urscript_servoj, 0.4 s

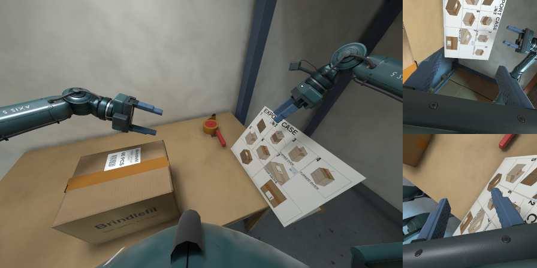R joints 100 66 -89 89 -61 81 -35, 495 -305 337, 12 50 -86, 86 -48 -16, 60. L joints 94 57 -98 95 -26 52 13, 488 121 332, 3 -91 -42, 1 -42 91, 80. Torso joints 482. Base. Head -4 41. Camera 113 -6 598, 75 -5 -66, -7 -100 0
servoj([1.7446, 1.1566, -1.5579, 1.5496, -1.0716, 1.4216, -0.6172]) # right
rq_move(115) # right
servoj([1.6367, 0.9989, -1.7185, 1.6665, -0.4511, 0.9029, 0.2280]) # left
rq_move(70) # left
set_torso([0.482])
set_base([0.000, 0.000, 0.0000])
set_head([-0.0705, 0.7166])

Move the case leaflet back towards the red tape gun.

servoj([1.6982, 1.3833, -1.5566, 1.4800, -1.0297, 1.3889, -0.2920]) # right
set_base([0.000, 0.000, 0.0001])
